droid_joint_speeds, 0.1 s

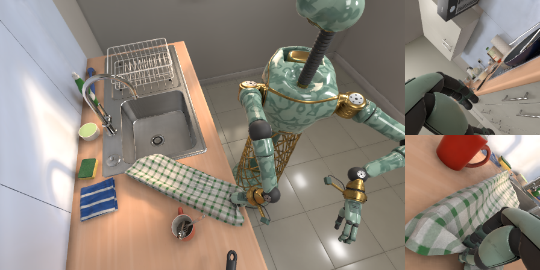R joints 109 -10 17 66 128 70 -39, 450 -163 923, 0 -1 -100, -6 -100 1, 0, tips 12 32 105, 18 42 105, 6 44 105. L joints 81 63 78 121 -3 51 -83, 495 179 1010, 57 -10 -82, -82 7 -57, 40, tips 13 -13 105, 18 -66 105, 4 -66 105. Torso joints 744. Camera 691 -212 1771, -54 -16 -83, -22 98 -4

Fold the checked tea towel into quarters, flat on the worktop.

[0.33, 0.06, 0.10, 0.22, 0.04, 0.12, -0.05, 1.00, 0.000, 0.000, 0.000, 0.000, 0.000, 0.000, 0.000, 0.000, 0.000, 0.00, 0.02, 0.00, 0.01, -0.01, 0.00, 0.00, 0.50, 0.000, 0.000, 0.000, 0.000, 0.000, 0.000, 0.000, 0.000, 0.000, 0.001]
